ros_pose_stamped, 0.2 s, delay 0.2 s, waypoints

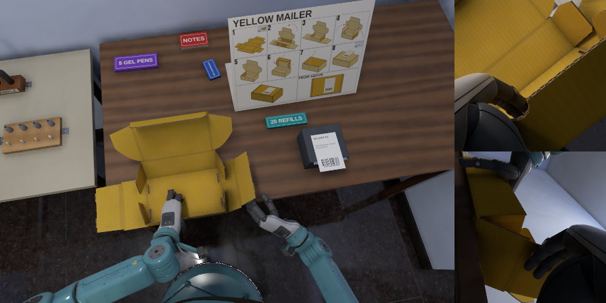R 377 -214 823, 94 23 -24, 0 72 69, 55, tips 15 12 124, 21 82 125, 4 82 125. L 377 14 789, 17 -11 -98, -98 0 -18, 69, tips 16 -2 126, 21 -83 125, 4 -89 123. Base. Camera 209 -88 1736, 33 -7 -94, -17 -99 1
right_pose: {position: {x: 0.3765, y: -0.2140, z: 0.8230}, orientation: {x: 0.216, y: 0.756, z: 0.306, w: 0.536}}
right_gripper: {position: 0.0548}
right_thumb: {thumb_x: 0.0152, thumb_y: 0.0119, thumb_z: 0.1241}
right_index: {index_x: 0.0211, index_y: 0.0815, index_z: 0.1252}
right_middle: {middle_x: 0.0036, middle_y: 0.0820, middle_z: 0.1251}
left_pose: {position: {x: 0.3773, y: 0.0138, z: 0.7894}, orientation: {x: -0.698, y: 0.708, z: -0.101, w: 0.024}}
left_gripper: {position: 0.0690}
left_thumb: {thumb_x: 0.0158, thumb_y: -0.0022, thumb_z: 0.1260}
left_index: {index_x: 0.0213, index_y: -0.0835, index_z: 0.1253}
left_middle: {middle_x: 0.0041, middle_y: -0.0888, middle_z: 0.1232}
base: {forward: 0.0000, left: 0.0000, turn_left: 0.000}

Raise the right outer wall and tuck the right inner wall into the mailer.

right_pose: {position: {x: 0.3881, y: -0.1914, z: 0.8479}, orientation: {x: 0.235, y: 0.767, z: 0.412, w: 0.433}}
right_gripper: {position: 0.0545}
right_thumb: {thumb_x: 0.0153, thumb_y: 0.0120, thumb_z: 0.1241}
right_index: {index_x: 0.0210, index_y: 0.0817, index_z: 0.1252}
right_middle: {middle_x: 0.0046, middle_y: 0.0830, middle_z: 0.1251}
left_pose: {position: {x: 0.3756, y: 0.0151, z: 0.7786}, orientation: {x: -0.699, y: 0.709, z: -0.087, w: 0.008}}
left_gripper: {position: 0.0666}
left_thumb: {thumb_x: 0.0157, thumb_y: -0.0016, thumb_z: 0.1260}
left_index: {index_x: 0.0212, index_y: -0.0800, index_z: 0.1253}
left_middle: {middle_x: 0.0041, middle_y: -0.0874, middle_z: 0.1251}
base: {forward: 0.0003, left: 0.0005, turn_left: 0.000}
